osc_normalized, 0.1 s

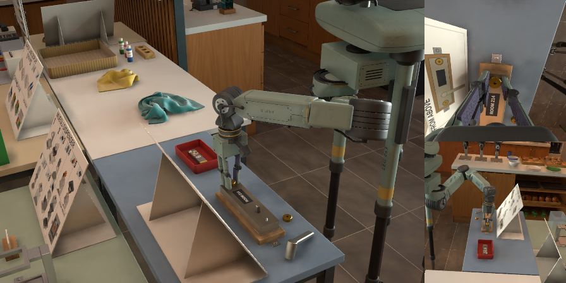R 582 61 867, 0 0 -100, -97 -25 0, 23. Base. Camera 951 1172 1621, -24 -85 -47, -95 29 -4

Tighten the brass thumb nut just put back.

[0.000, 0.000, 0.000, 0.000, 0.000, 0.000, 0.73, 0.000, 0.000, 0.000]
